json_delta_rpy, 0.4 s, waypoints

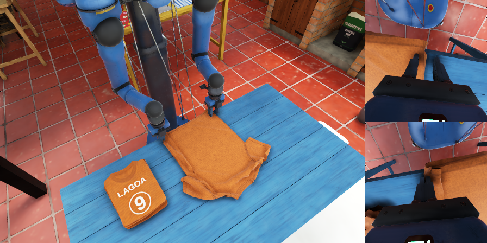R 277 -178 802, 0 0 -100, 1 100 0, 3. L 277 145 794, 0 0 -100, 0 100 0, 37. Base. Camera 863 -331 1676, -56 27 -79, 51 86 -7

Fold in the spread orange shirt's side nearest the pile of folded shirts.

{"right": {"position": {"x": 0.1, "y": 0.1, "z": 0.1}, "grip": 0.00}, "left": {"position": {"x": 0.0, "y": 7.6, "z": -1.2}, "rotation": {"roll": 0.2, "pitch": 0.0, "yaw": -0.1}, "grip": 0.39}, "base": {"forward": -0.1, "left": 0.1, "turn_left": 0.0}}
